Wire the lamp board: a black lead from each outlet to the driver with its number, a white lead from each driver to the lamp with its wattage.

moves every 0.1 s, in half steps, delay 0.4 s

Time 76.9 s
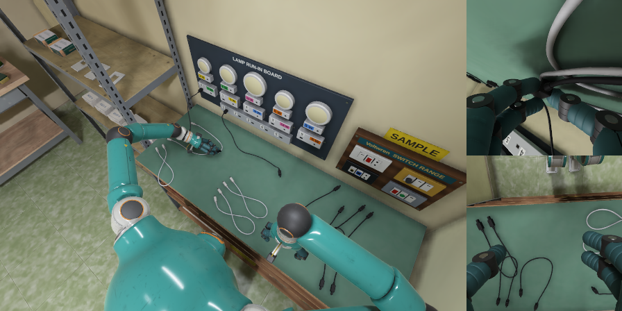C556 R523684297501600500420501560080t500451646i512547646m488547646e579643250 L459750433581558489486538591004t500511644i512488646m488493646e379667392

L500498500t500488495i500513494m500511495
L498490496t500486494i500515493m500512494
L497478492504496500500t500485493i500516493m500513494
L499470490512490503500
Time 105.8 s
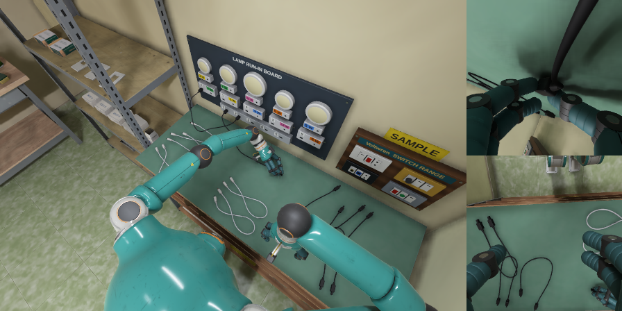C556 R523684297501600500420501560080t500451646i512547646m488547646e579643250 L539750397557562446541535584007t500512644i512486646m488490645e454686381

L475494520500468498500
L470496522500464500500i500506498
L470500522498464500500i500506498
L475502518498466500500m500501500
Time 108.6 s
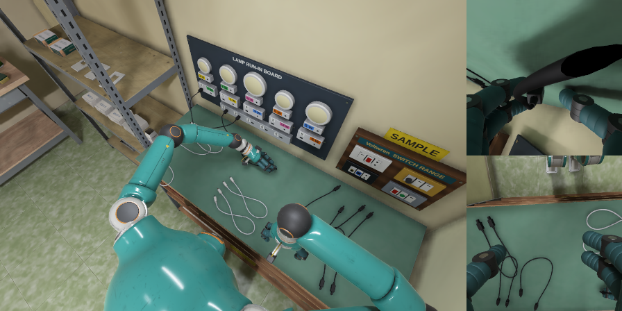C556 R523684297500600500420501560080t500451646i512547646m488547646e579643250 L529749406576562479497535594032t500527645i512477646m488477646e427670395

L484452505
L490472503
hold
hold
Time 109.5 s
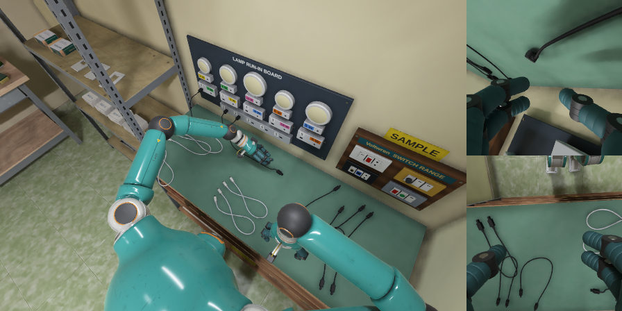C556 R523684297500600500420501560080t500451646i512547646m488547646e579643250 L525736408576562479497535594030t500524646i512477646m488477646e422659396

L542524469514514529500t500499500i500502500
L536526472514514527500t500497499m500502500
L523526480512510523500t500501500m500501500
L513524489509508517500t500497500i500501500m500502500
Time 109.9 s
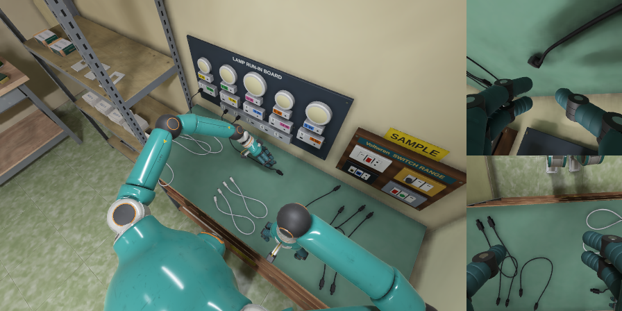C556 R523684297501600500420501560080t500451646i512547646m488547646e579643250 L530739403565573479500528596022t500520645i512481646m488481646e438653390

L504520496505504508500t500501500m500500501
L498514500502502504500e504512500
L498508502t500502500e498510504
Le498504502
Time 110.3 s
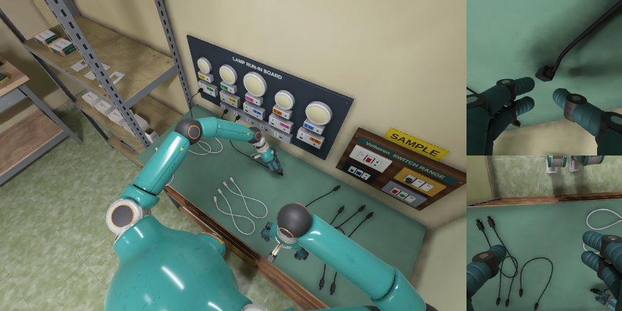C556 R523684297501600500420501560080t500451646i512547646m488547646e579643250 L536745398548586481505519598019t500518645i512482646m488482646e453653382

hold
Lm500500499
Lt500498500i500502500m500502499
L502504498t500497499m500505498
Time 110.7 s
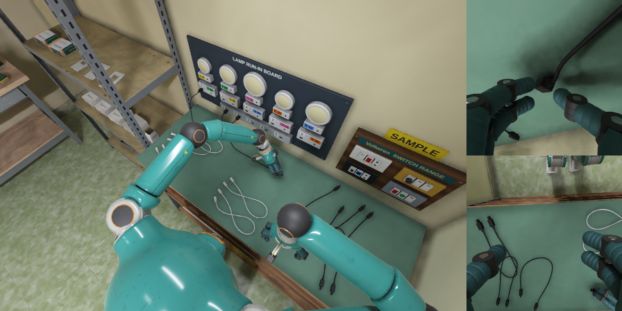C556 R523684297501600500420501560080t500451646i512547646m488547646e579643250 L536748398545588481506518598019t500519645i512483646m488482647e454654382

L504506498t500498500m500503500e500510502
L502506498t500497501i500504501m500504501e498510504
L500504500t500497501m500503501e496506504
Lt500496500i500504500m500505500e498504502
Lt500499500i500501500m500506500
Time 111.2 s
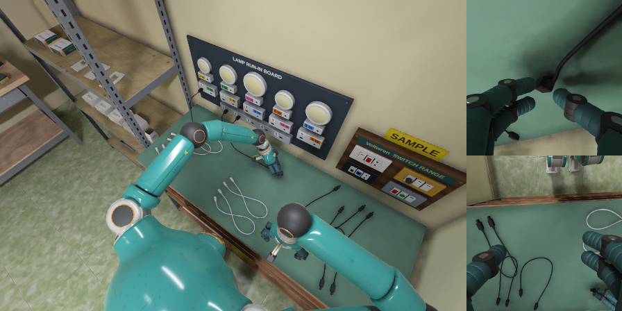C556 R523684297501600500420501560080t500451646i512547646m488547646e579643250 L537748397545588481506518598015t500517645i512484646m488485646e454655382

Lm500505500
Lt500501500m500505500
Lt500495498i500504498m500502498
Lt500489496i500509497m500506497
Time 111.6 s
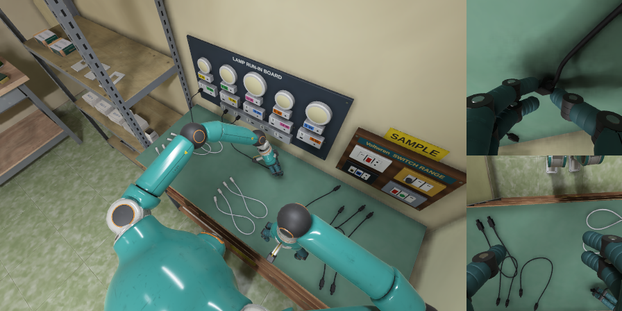C556 R523684297501600500420501560080t500451646i512547646m488547646e578643250 L537749397545588481506518598010t500514646i512486647m488489647e453656383

Lt500483493i500514495m500509495
Lt500484493i500515494m500509496
Li500517493m500507497
Li500519492
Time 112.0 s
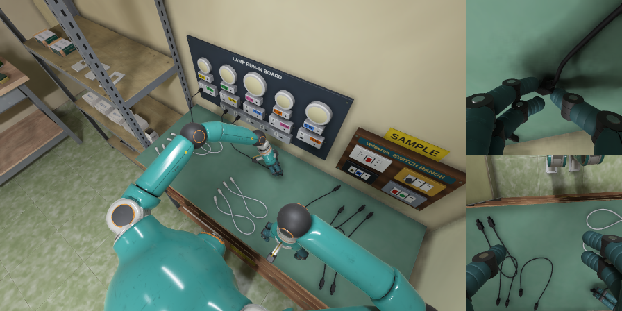C556 R523684297501600500420501560080t500451646i512547646m488547646e579643250 L537749397545588481506518598006t500514645i512487647m488494646e453656383

hold
hold
L494492494t500484492i500522490m500506497
L489482489t500483491m500507496
L483476491500496494500i500523489
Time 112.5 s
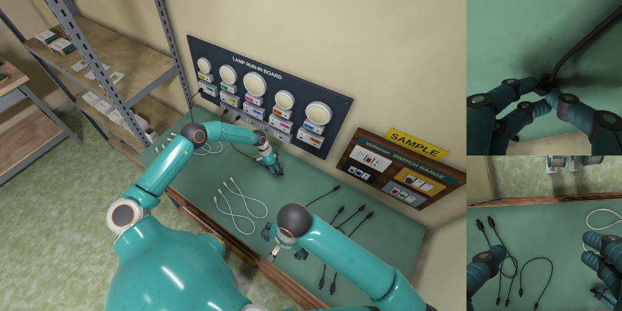C556 R523684297501600500420501560080t500451646i512547646m488547646e579643250 L537749397545588481506518598000t500510644i512486647m488501643e453656383

L476474492501490486500
L466470496501486478500
L460466499502482472500
L458468503502480470500
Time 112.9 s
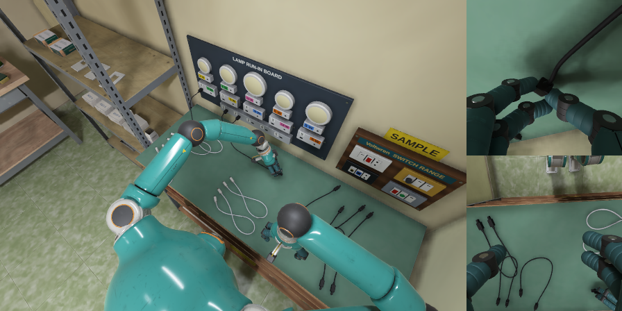C556 R523684297500600500420500560080t500451646i512547646m488547646e579643250 L535745395546587482505518598000t500509644i512486647m488502642e450651384

L457468507502480470500
L455470513502480470500
L455472517504480470500
L453474519504480470500
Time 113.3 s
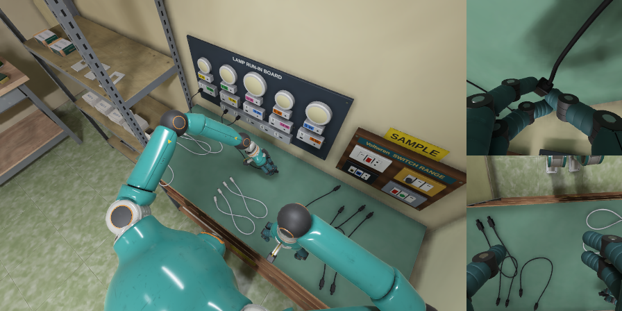C556 R523684297500600500420500560080t500451646i512547646m488547646e579643250 L527738396564576491495516599000t500509644i512486647m488502642e433644390

L452472521506478470500
L452472525506478470500
L452472527506478470500e416542500
L450472531508476472500
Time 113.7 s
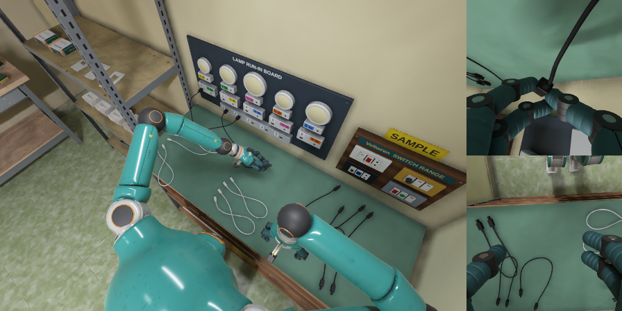C556 R523684297500600500420500560080t500451646i512547646m488547646e579643250 L517731399580560504483516597000t500509644i512486647m488502642e412649395

L448470533508474472500
L445468536508474474500
L443466540508474476500t500484493i500524489
L441464544507472478500
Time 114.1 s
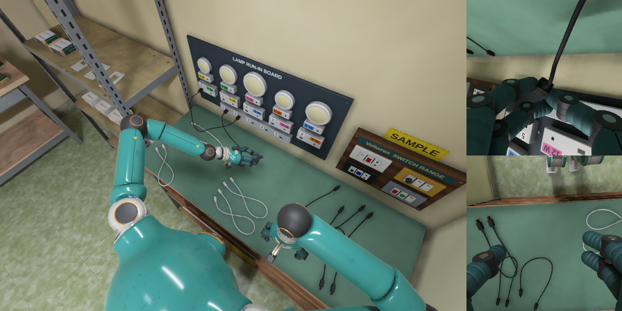C556 R523684297500600500420500560080t500451646i512547646m488547646e579643250 L507724406589541522469516594000t500509644i512486647m488502642e393657395

L436462550505470480500
L434456556503468484500e459486481
L432454560499468488500e463476479
L434452562494470494500e461468477
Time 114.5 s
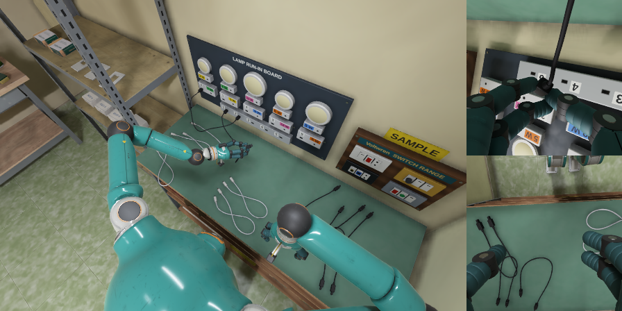C556 R523684297500600500420500560080t500451646i512547646m488547646e579643250 L494716416587523543453518586000t500510644i512486647m488502642e380661392

L436456564490472499500t500483492i500525488m500507497
L437450566484472503500
L439452566476474506500
L448456563471480508500
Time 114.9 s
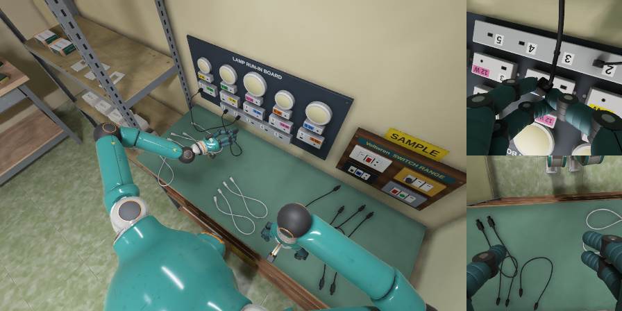C556 R523684297500600500420501560080t500451646i512547646m488547646e579643250 L479706429576516563436523573000t500509644i512486647m488502642e371656388

L456462557469484508500
L465468548470486506500
L471472542470490506500e499474490
L477478539468492506500
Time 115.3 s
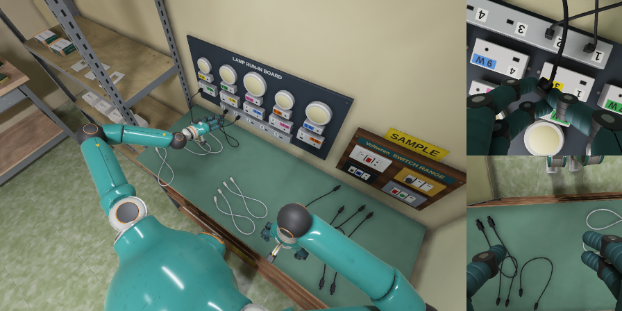C556 R523684297501600500420501560080t500451646i512547646m488547646e579643250 L466696444563530572422530555000t500510645i512486647m488503643e363649381

L483480537468492504500
L490490535468494504500
L498496530472496504500
L502498522480496503500
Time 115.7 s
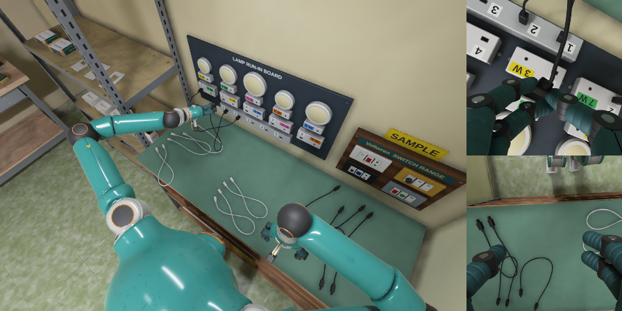C556 R523684297501600500420501560080t500451646i512547646m488547646e579643250 L459690454555549567417538541000t500510645i512486647m488503643e363644379

hold
L502500502498500500500
hold
hold
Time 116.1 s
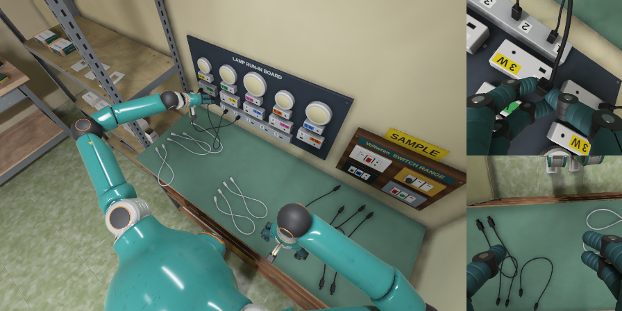C556 R523684297501600500420501560080t500451646i512547646m488547646e579643250 L458688460551563558414543529000t500510645i512486647m488503643e368641382

hold
hold
Li500526487m500507496
L502510504498500500500
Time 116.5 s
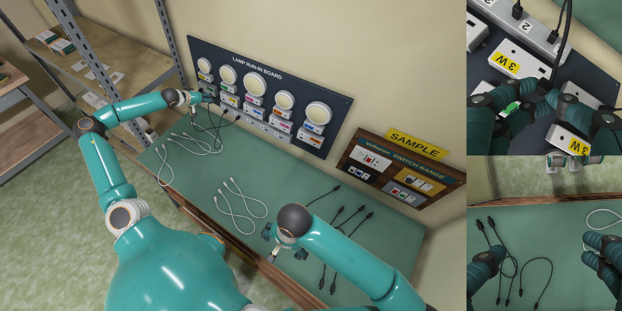C556 R523684297501600500420501560080t500451646i512547646m488547646e579643250 L458688461551564557414543529000t500510645i512486647m488503643e369641382

L509530513
L519544521498500500500
L522548528496500502500
L522540528
L520528523
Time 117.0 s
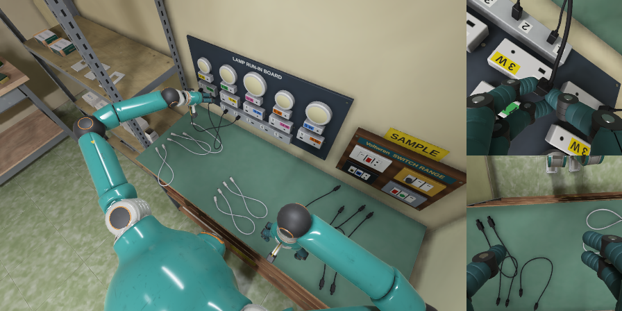C556 R523684297501600500420501560080t500451646i512547646m488547646e579643250 L458690461551564557414543529000t500510645i512486647m488503643e370641383

L515516521
L513508517
L509504511498500500500
hold
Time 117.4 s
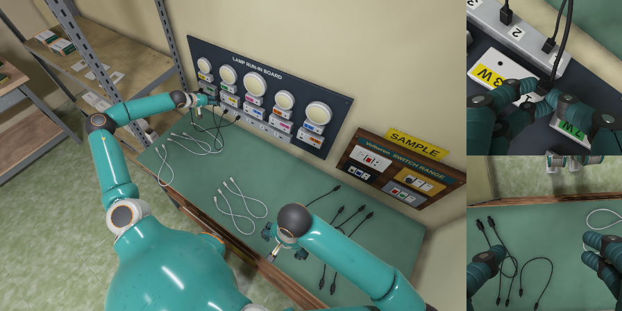C556 R523684297501600500420501560080t500451646i512547646m488547646e579643250 L463700467551566555414543528000t500510645i512486647m488503643e378643388

hold
hold
hold
L502500502502500500500
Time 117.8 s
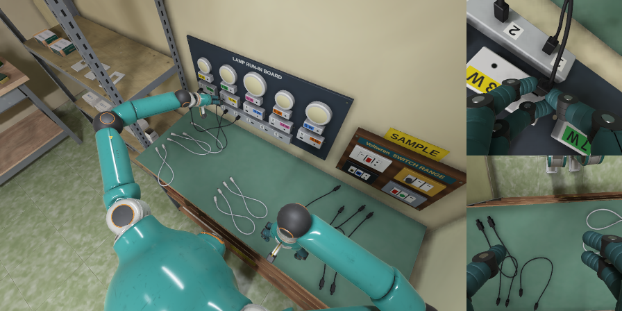C556 R523684297501600500420501560080t500451646i512547646m488547646e579643250 L466701470551566555414544527000t500510645i512486647m488503643e382644389

L502500504502498502500
L504500506
L505500508
L507500509
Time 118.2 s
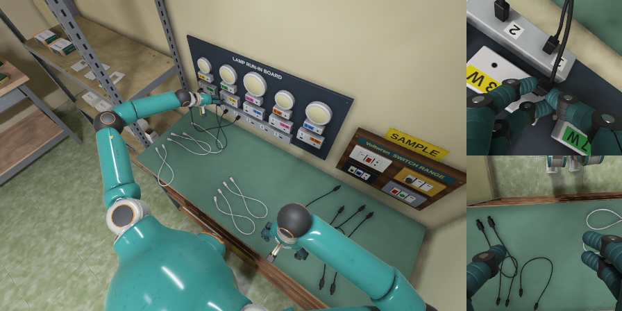C556 R523684297501600500420501560080t500451646i512547646m488547646e579643250 L466701470551566555414543528000t500510645i512486647m488503643e382644389

L507500509t500484492e512498503
L505500508e512496503
L507498509
hold
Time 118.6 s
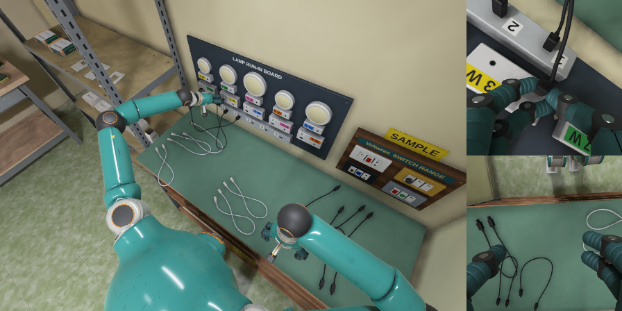C556 R523684297501600500420501560080t500451646i512547646m488547646e579643250 L467701472550566556414543527000t500510645i512486647m488503643e384644390

hold
L504500504
hold
hold
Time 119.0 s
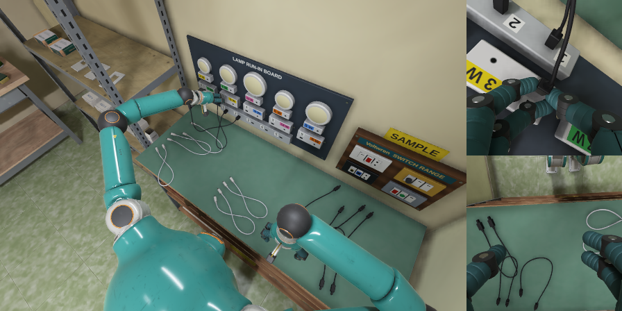C556 R523684297501600500420501560080t500451646i512547646m488547646e578643250 L467701473550566556414543527000t500510645i512487647m488503642e385644390

hold
hold
L506502506
L507502509
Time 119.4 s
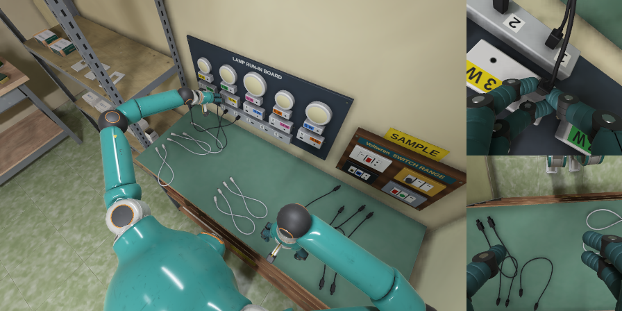C556 R523684297501600500420501560080t500451646i512547646m488547646e578643250 L468701473550566556414543527000t500510645i512487647m488503642e385644390

L509500511
L511500511
L511500513
L513500515
L515500515502500498500
L515500517t500479489i500520492
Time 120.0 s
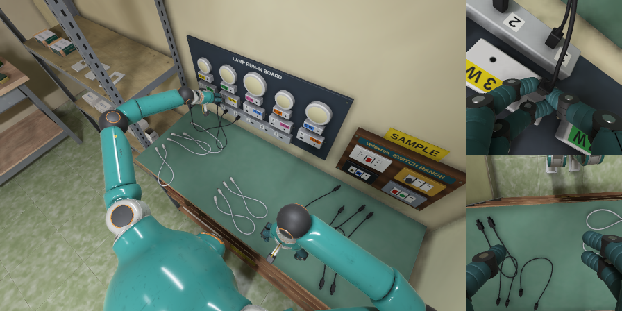C556 R523684297501600500420501560080t500451646i512547646m488547646e578643250 L468701473550567556413542527000t500511645i512487646m488504642e386644391

hold
hold
hold
L517502515
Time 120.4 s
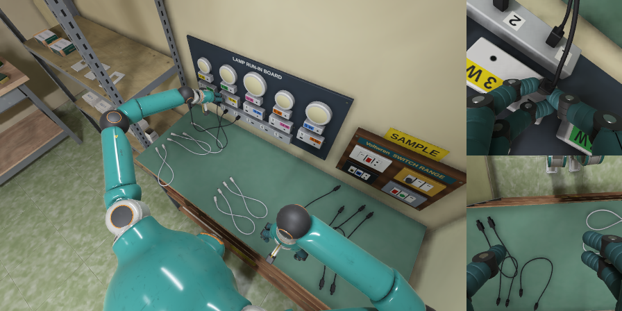C556 R523684296501600500420501560080t500451646i512547646m488547646e578643250 L468701474550567555413542527000t500511645i512488646m488504642e387644391

L519504515
hold
L519504515
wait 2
L521506515
hold
L521506513
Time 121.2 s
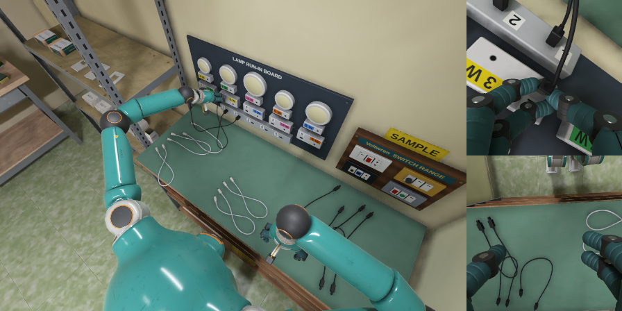C556 R522684296501600500420501560080t500451646i512547646m488547646e578643250 L468701474550567555413542527000t500510644i512487646m488504642e387644391

hold
L517502511
hold
hold
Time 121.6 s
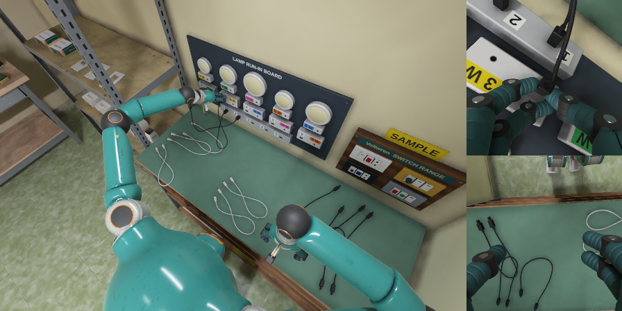C556 R523684297501600500420501560080t500451646i512547646m488547646e579643250 L469702474550567555413542527000t500510644i512487646m488504642e388644391

L517502513
L519500513
hold
L517500513
L508500505
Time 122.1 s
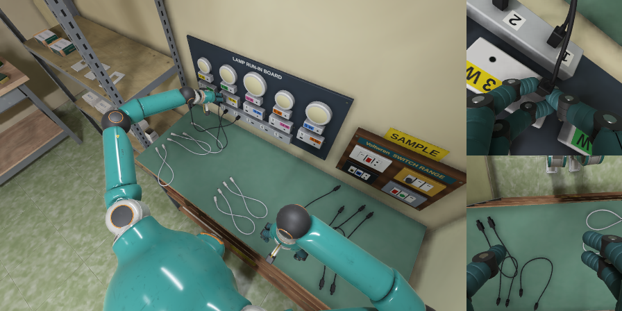C556 R523684296501600500420501560080t500451646i512547646m488547646e578643250 L469702474550567556413542527000t500510644i512487646m488504642e388645391

L498500496t500484493i500516495m500504498
L498500496t500495498i500506498m500501499
Lt500501500i500500499m500499500
Lt500502500i500499499m500498500
Lt500503499i500497499m500497500
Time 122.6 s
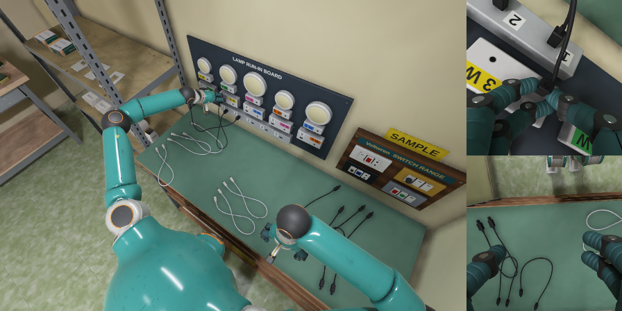C556 R523684297501600500420501560080t500451646i512547646m488547646e579643250 L469702474550566556414542527000t500510644i512487647m488504642e386644391

Lt500503499i500496499m500496500
Lt500507500i500495500m500485503
Li500498500m500484503
Lt500503501i500501500m500486503
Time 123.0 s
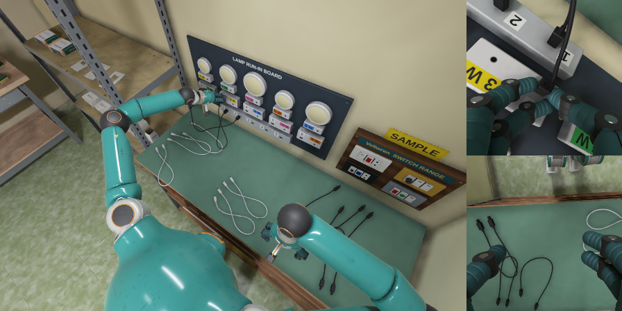C556 R523684297501600500420501560080t500451646i512547646m488547646e578643250 L469701474550566556414543527002t500513645i512485647m488502642e386644391

Lt500500501m500490503
L500498500t500503501i500498500m500486503
L496492496m500485503
L491484487m500484503
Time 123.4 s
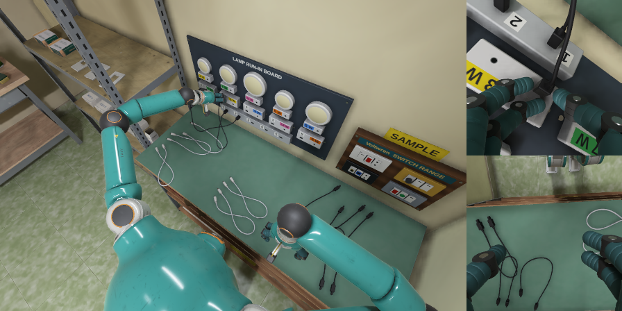C556 R523684297501600500420501560080t500451646i512547646m488547646e578643250 L468702473550566556414543527016t500519645i512481646m488491644e386644391

L483476479m500487503
L474472470m500497501
L461462455m500504500
L454452445m500506499
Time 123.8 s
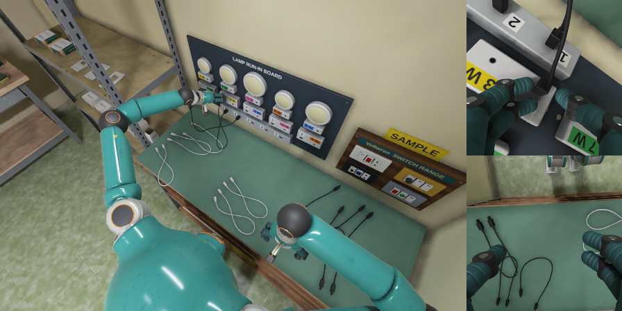C556 R523684297501600500420501560080t500451646i512547646m488547646e578643250 L467700472550566556414543527024t500522646i512480646m488481646e384643390

L456456447
L463468457
L480484477
L494494494
